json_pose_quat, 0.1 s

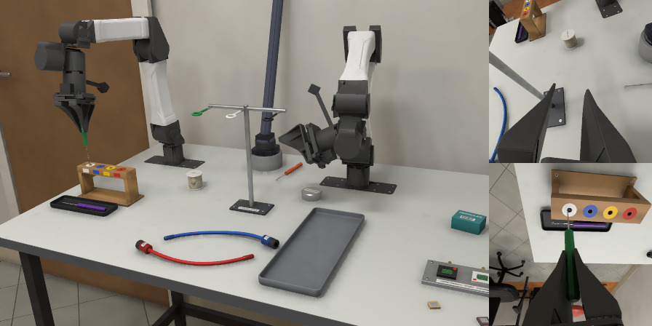R 358 -367 995, 27 7 -96, -29 96 -1, 11. L 198 152 959, 7 -89 -45, -86 18 -48, 36. Camera 1342 629 1357, -83 -44 -34, -45 89 -6
{"right": {"position": [0.358, -0.367, 0.995], "rotation": [0.141, -0.144, 0.979, 0.015], "gripper": 0.011}, "left": {"position": [0.198, 0.152, 0.959], "rotation": [0.235, 0.438, -0.730, 0.469], "gripper": 0.036}}

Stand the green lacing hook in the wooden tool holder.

{"right": {"position": [0.358, -0.367, 0.991], "gripper": 0.001}}
